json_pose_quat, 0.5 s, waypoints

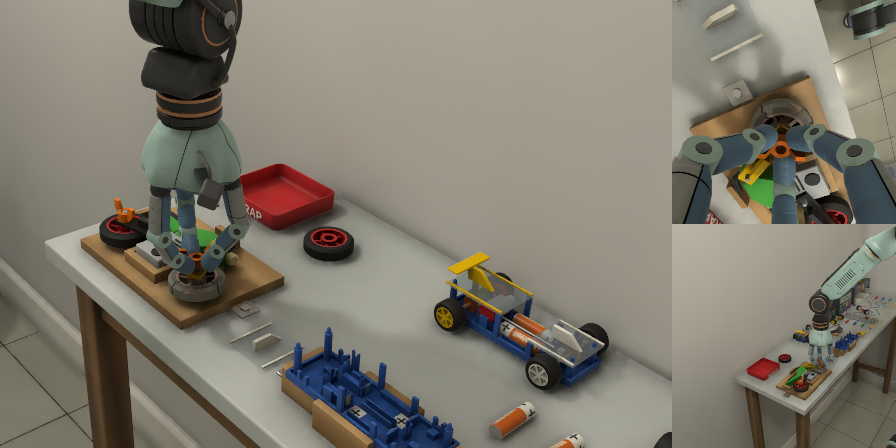R 393 144 838, 0 0 -100, -69 72 0, 11, tips 0 -14 147, 10 5 147, -13 8 147. Base. Camera 46 -570 1325, 51 70 -49, 82 -57 5
{"arm": {"position": [0.393, 0.144, 0.838], "rotation": [0.001, -0.374, 0.927, 0.000], "gripper": 0.011, "thumb": [0.000, -0.014, 0.147], "index": [0.010, 0.005, 0.147], "middle": [-0.013, 0.008, 0.147]}, "base": [0.000, 0.000, 0.000]}

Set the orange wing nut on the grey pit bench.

{"arm": {"position": [0.393, 0.144, 0.843], "rotation": [0.001, -0.469, 0.883, 0.000], "gripper": 0.000, "thumb": [0.000, -0.010, 0.145], "index": [0.004, 0.002, 0.144], "middle": [-0.007, 0.004, 0.144]}}
